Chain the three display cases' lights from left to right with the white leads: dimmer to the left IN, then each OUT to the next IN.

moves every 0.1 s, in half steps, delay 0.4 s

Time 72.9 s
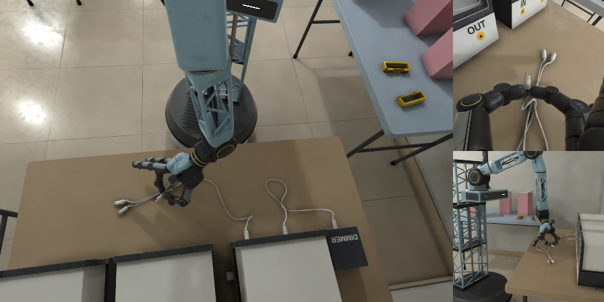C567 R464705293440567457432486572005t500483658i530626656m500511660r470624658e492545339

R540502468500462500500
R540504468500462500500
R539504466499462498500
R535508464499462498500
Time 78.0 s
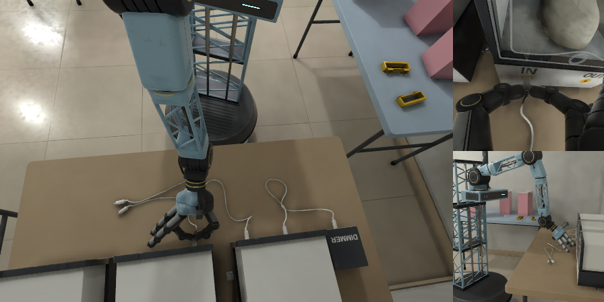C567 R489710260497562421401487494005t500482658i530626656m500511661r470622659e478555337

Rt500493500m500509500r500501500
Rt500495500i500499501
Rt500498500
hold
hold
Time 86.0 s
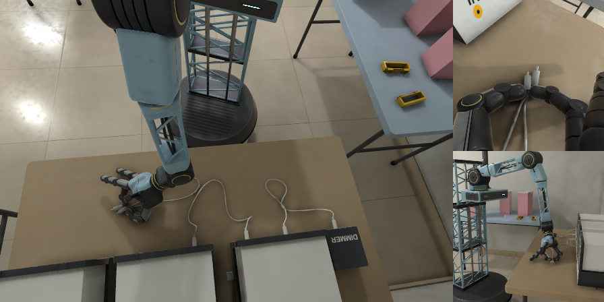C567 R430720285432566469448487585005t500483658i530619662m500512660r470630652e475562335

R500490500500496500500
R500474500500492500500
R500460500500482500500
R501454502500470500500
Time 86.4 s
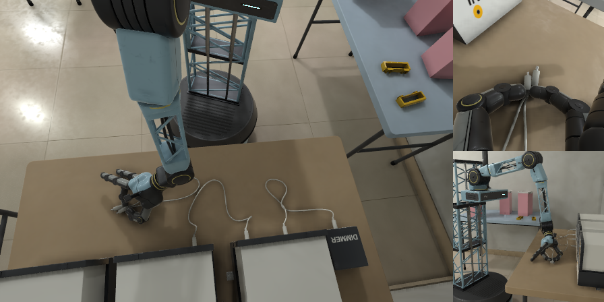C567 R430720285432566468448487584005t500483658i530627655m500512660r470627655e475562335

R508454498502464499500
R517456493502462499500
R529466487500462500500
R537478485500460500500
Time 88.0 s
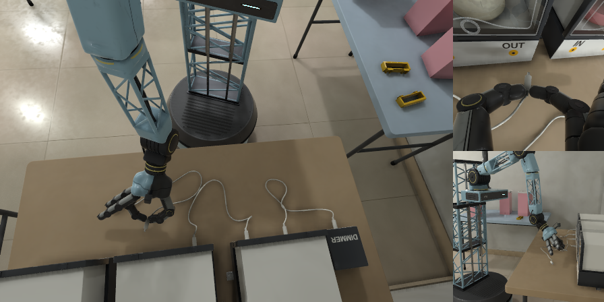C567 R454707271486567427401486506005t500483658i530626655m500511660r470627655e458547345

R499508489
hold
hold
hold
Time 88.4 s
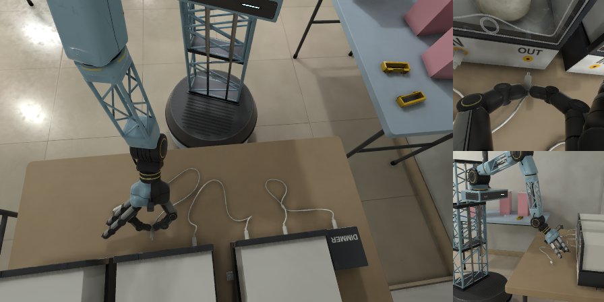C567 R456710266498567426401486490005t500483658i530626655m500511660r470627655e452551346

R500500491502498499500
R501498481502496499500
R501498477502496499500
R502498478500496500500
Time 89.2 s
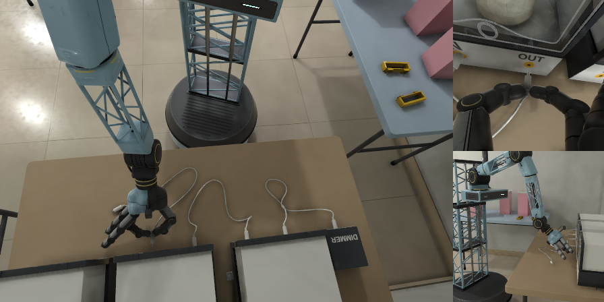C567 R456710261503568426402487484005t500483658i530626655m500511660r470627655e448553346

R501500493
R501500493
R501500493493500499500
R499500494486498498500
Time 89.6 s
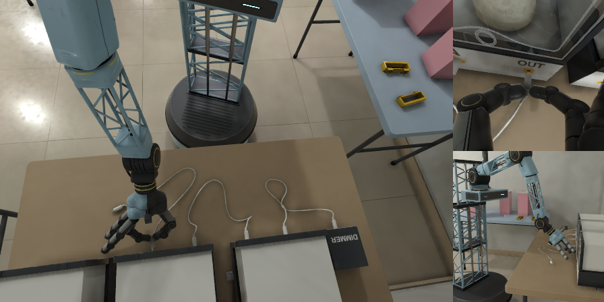C567 R456710259504568426402487484005t500483658i530626655m500511660r470627655e448554346

R499502494483498498500
R499500494485498497500
R501500493489498497500
R502498490
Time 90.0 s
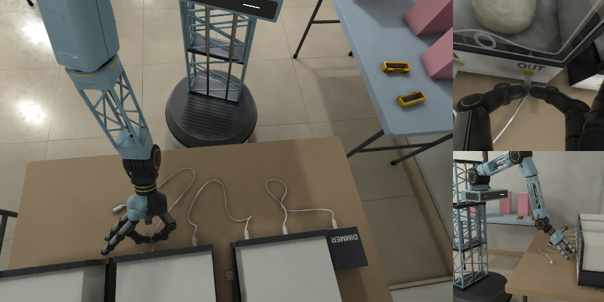C567 R456710257504566425402487484005t500483658i530626655m500511660r470627655e448555346

R502498487
R502496486
R502498483
R501498481
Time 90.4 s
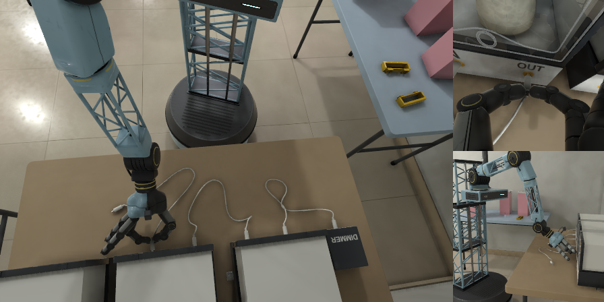C567 R456711257506559419402487483005t500483658i530626655m500511660r470627655e443560347

R502498483
R502498483
hold
hold
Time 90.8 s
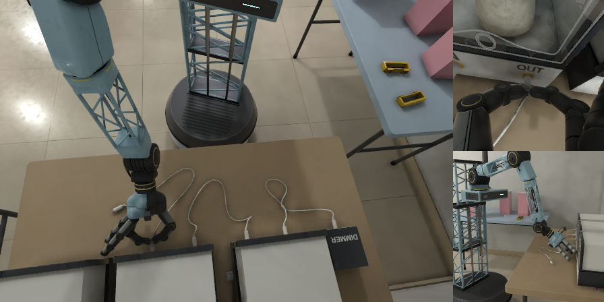C567 R456711256506559419402487483005t500483658i530626655m500511660r470627655e443560347

R500498496
R500498504
R498498505
hold
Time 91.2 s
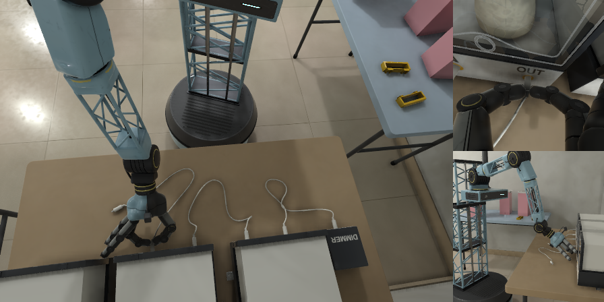C567 R456711255506559419402487483005t500483658i530626655m500511660r470627655e443560347

hold
Rt500507496m500489494
Rt500500499m500499500
Rt500499500m500501500
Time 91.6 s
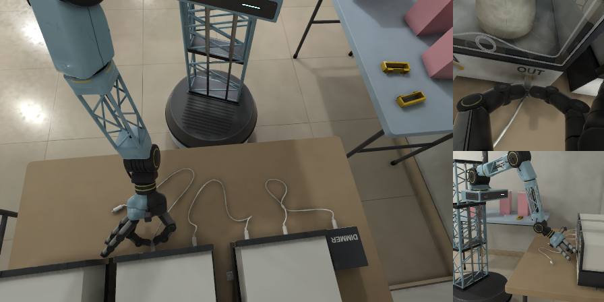C567 R456710255506558419402487483005t500483658i530626655m500511660r470627655e443560347

hold
Rt500498500m500502500
Rt500498500m500502500
Rt500495500m500506500
Rt500493500i500499501m500509500r500499501
Rt500495500
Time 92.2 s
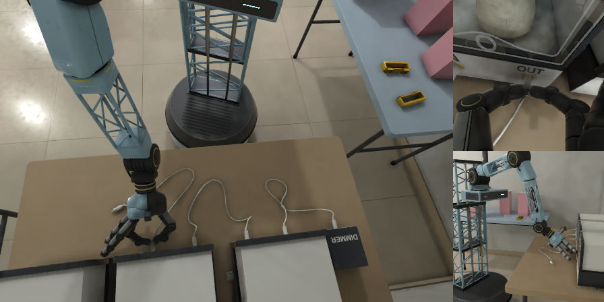C567 R456710256506558419402487483007t500482658i530626655m500512661r470627655e443560347

Rr500498501
Ri500499501r500499501
hold
hold
Rt500501499m500500499r500499501
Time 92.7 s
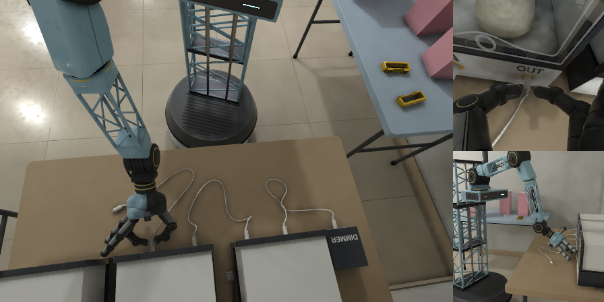C567 R456710256506558419402487483020t500476658i530626656m500520661r470626656e443560347

hold
Rt500501500
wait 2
R501492506500504500500
R499480516500508500500
R499470523501518502500
R498466526503528501500
R501468529503536501500e570454486
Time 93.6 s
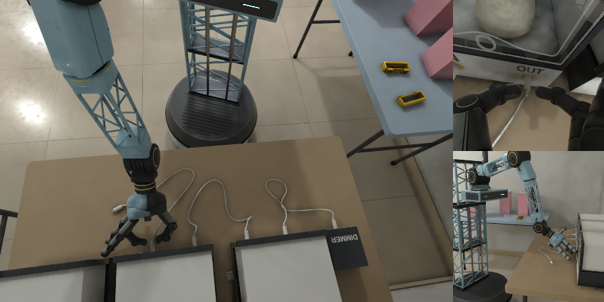C567 R456710256506558419402487484022t500476658i530625657m500521660r470625657e443560347

R499470532503540501500e576456485
R495476534503542501500e574464486
R489482535503542501500
R488492538504542500500
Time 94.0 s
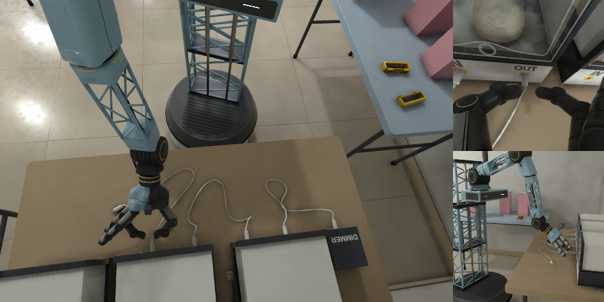C567 R455704262492559420401488501022t500476658i530625657m500521660r470625657e452551346

R485498537504542500500
R484504538504542500500
R480508535503542501500
R482512534503540501500
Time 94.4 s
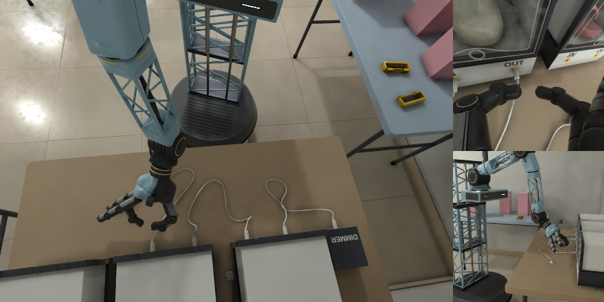C567 R453700268472561426404488526022t500476658i530625657m500521660r470625657e461545344

R481514533504540500500
R480516531504542500500
R480518531504542500500
R482522530502542499500
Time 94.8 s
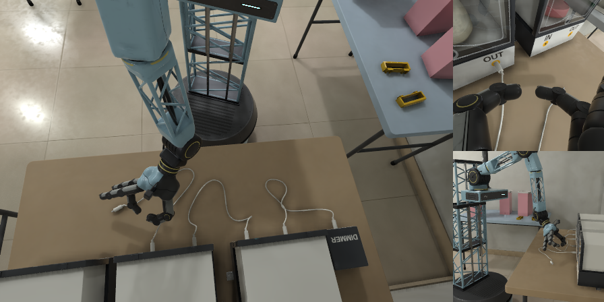C567 R449701276453563438415488551022t500476658i530625657m500521660r470625657e470544343

R482522530502542499500
R481520528504540498500
R482518525504536498500
R486516521502528499500
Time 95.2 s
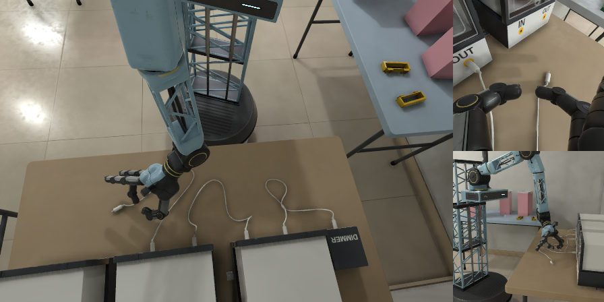C567 R445704283439565455433487573022t500476658i530625657m500521660r470625657e475547340

R490512516502522499500
R494506510502514499500
R496502505
hold
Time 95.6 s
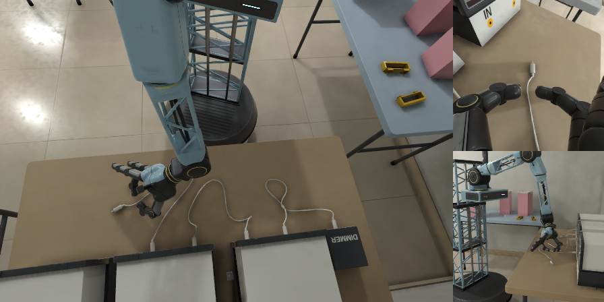C567 R441708290430566473454487588022t500476658i530625657m500521660r470625657e476551338

hold
hold
R471506488
R446514479498498501500
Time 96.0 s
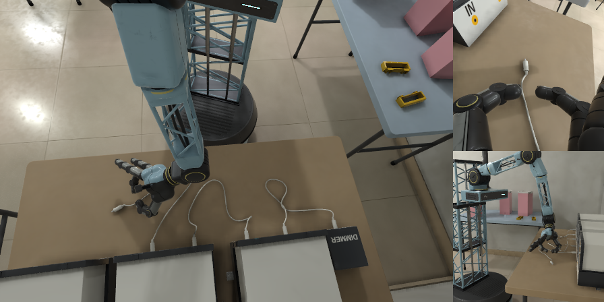C567 R440710291428567479461486591022t500476658i530625657m500521660r470625657e475553338

R432522474
R445526477
R462530484
R480534492
R492530497
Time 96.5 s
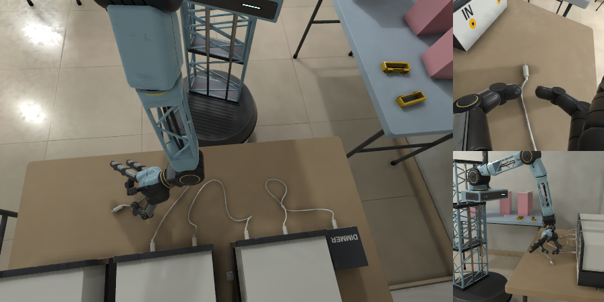C567 R433712289428566479461487591022t500476658i530625657m500521660r470625657e471557338

R500522500
R500510500
R500504500499498498500
hold
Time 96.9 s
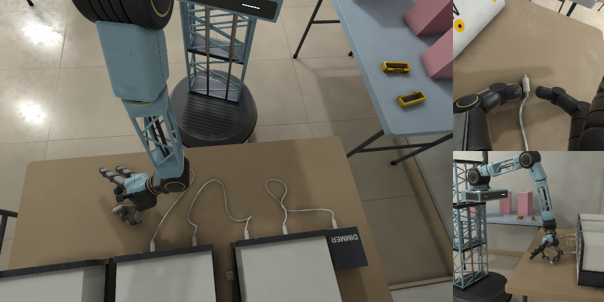C567 R426717285428566479461487591022t500476658i530625657m500521660r470625657e468562337

hold
R503504501t500500501m500499500
Rt500504500m500495500
R503506501
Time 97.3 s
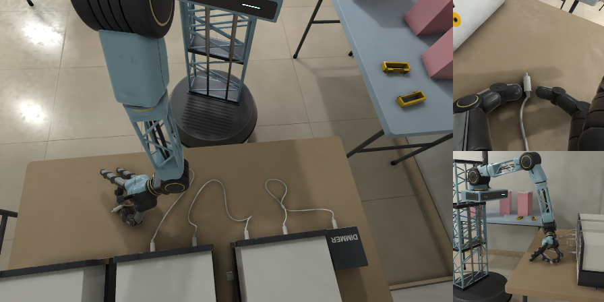C567 R425720285429566478460488591021t500477657i530625657m500521660r470625657e468564337

Rt500504500m500495500
Rm500495500
Rt500503501m500495500
Rm500495500
Rt500503501m500495500
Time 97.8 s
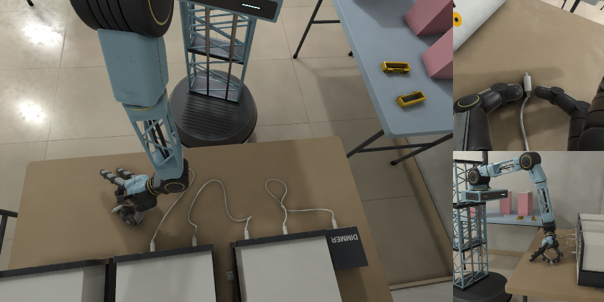C567 R426720285429566477460488591015t500479657i530625657m500518660r470625657e468564336

Rt500504500m500495500
Rt500501499m500497498r500499501
Rt500506496i500496503m500489493r500495505
Rt500510493i500492506m500482488r500493506
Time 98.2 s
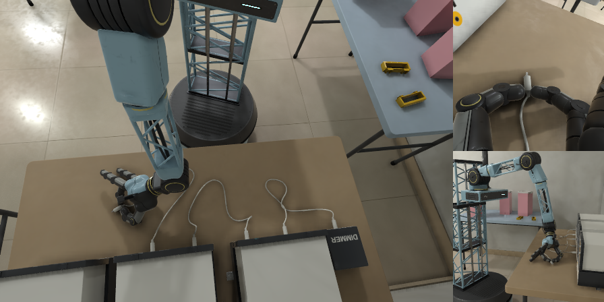C567 R426720285429566477460488591006t500483658i530625657m500512660r470625657e468564336

Rt500512493i500492507m500480487r500492507
Rt500513493i500492506m500479487r500489509
Ri500492506r500489509
Ri500492506
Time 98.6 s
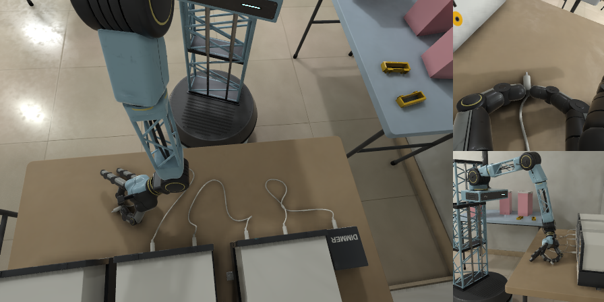C567 R426720285429566477460488591005t500483658i530624658m500512660r470625657e468564336

Ri500492505
Ri500492505r500489508
Ri500507495r500505495
Ri500512492r500508492
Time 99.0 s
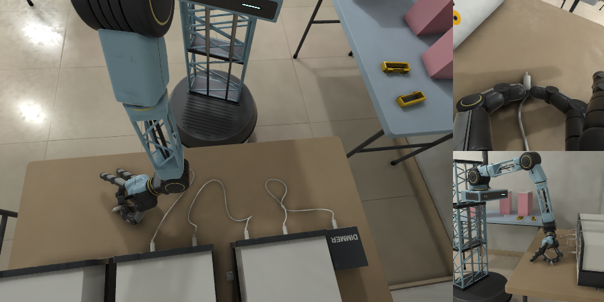C567 R426720286428567479460487591005t500483658i530614666m500511660r470621660e468564336

Rr500506495
Ri500508494r500496504
Rr500496504
Ri500504496
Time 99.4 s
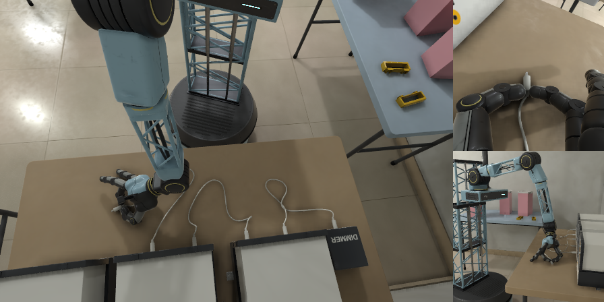C567 R426720286428567479460486591005t500483658i530607670m500511660r470620661e468564336

Ri500504496r500498501
hold
hold
hold
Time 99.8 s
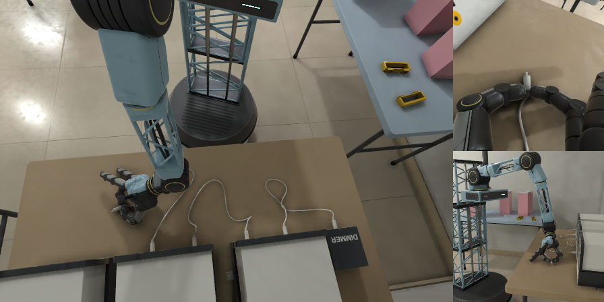C567 R426720286429566478460487591005t500483658i530619662m500511660r470624658e468564336

R500492500498496501500
R500478500497492504500
R498466501495482507500
R499464503495472507500i500505496r500507494
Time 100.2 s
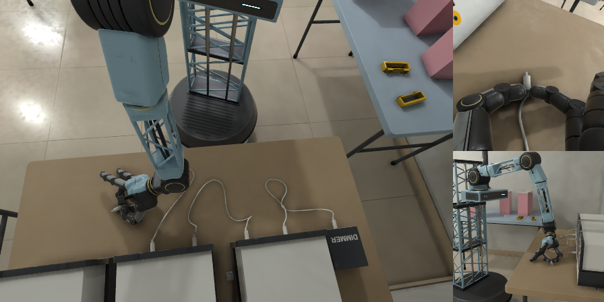C567 R426720286429567478460487591005t500483658i530618662m500511660r470622660e468564336

R496462502493466508500r500507494
R494462497493464508500
R491466491493464508500i500504496
R484470483495462507500i500504496
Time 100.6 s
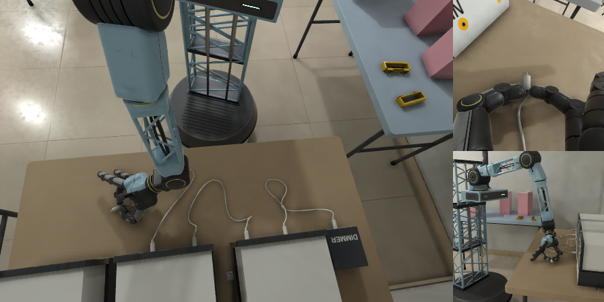C567 R426716285428564473455487588005t500483658i530618663m500511660r470617663e469560337

R479480477496462505500i500504496
R474486473495462503500
R472494467496462502500
R471498466498462501500
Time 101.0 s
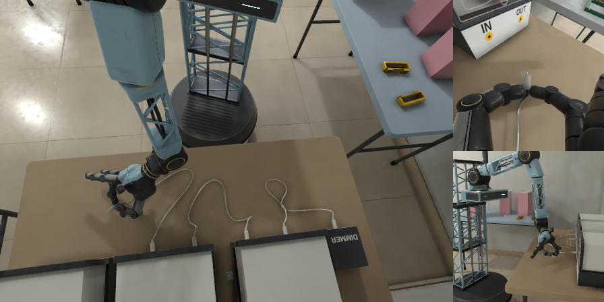C567 R424708284435558451433487573005t500483658i530622659m500511660r470621660e466553340

R473500465502460499500
R473502465503460496500
R473504465504462495500e433506528
R474508464507462496500
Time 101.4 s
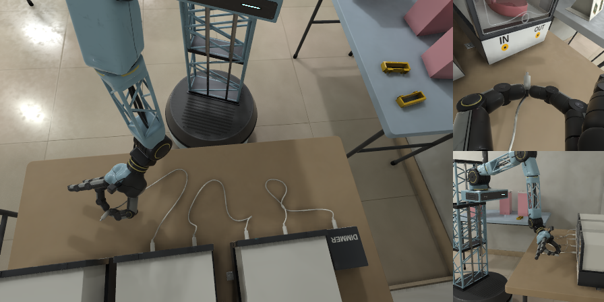C567 R420705278447556436418487556005t500483658i530623659m500511660r470621660e459552343

R480510461510462497500
R482512462510462497500
R489514465511466499500
R494516471511470499500
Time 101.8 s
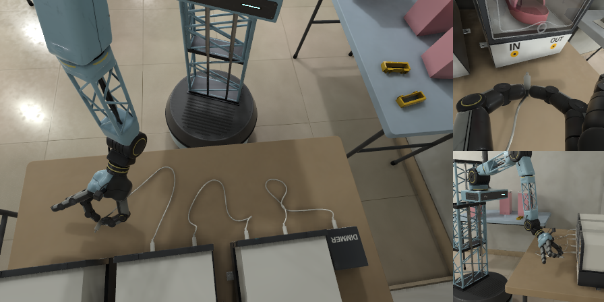C567 R416706271467558425406487531005t500483658i530623659m500511660r470621660e447553347

R499512476508476498500
R497508486506484499500
R498504492
hold
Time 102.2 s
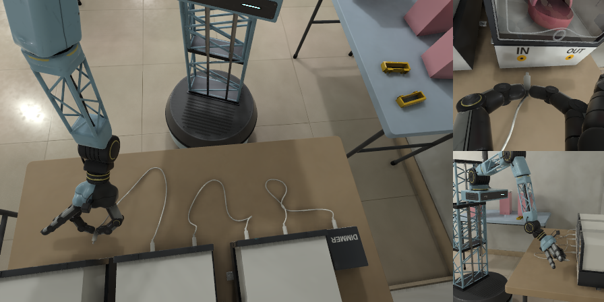C567 R413708263487563424401486506005t500483658i530623659m500511660r470621660e435555353

hold
hold
R500500491500498500500
R501500481
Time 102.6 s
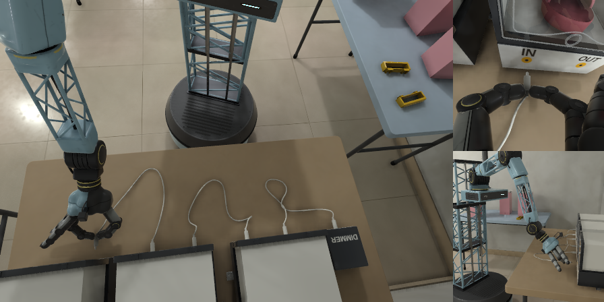C567 R413710260496567426401486493005t500483658i530623659m500511660r470621660e429558356

R501500477502496499500
R502498478
R500498482
R504500487
